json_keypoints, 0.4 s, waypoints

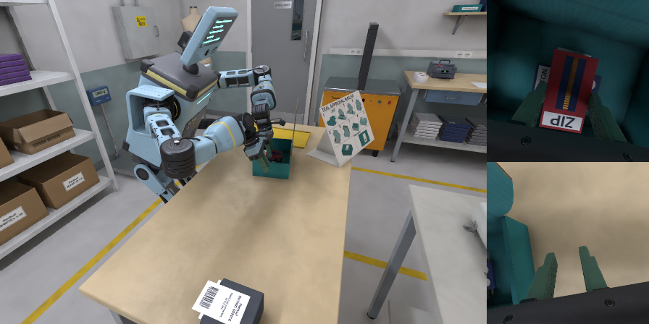R 498 -224 113, 47 1 -89, 1 -100 -1, 30. L 489 -2 65, 25 -1 -97, 1 -100 1, 55. Base. Camera 609 -1078 650, -20 84 -51, 97 22 -2
{"right": {"points": [442.3, -225.8, 219.5, 498.0, -199.0, 113.6, 498.3, -249.4, 113.0]}, "left": {"points": [459.1, -1.5, 181.4, 489.1, -39.9, 65.5, 488.6, 34.9, 64.7]}, "base": [0.0, 0.0, 0.000]}

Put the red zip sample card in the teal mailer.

{"right": {"points": [442.2, -225.8, 219.8, 497.9, -198.9, 113.9, 498.2, -249.3, 113.3]}, "left": {"points": [459.2, -0.8, 165.1, 489.8, -46.1, 49.6, 489.0, 41.7, 48.3]}, "base": [0.1, 0.1, 0.000]}
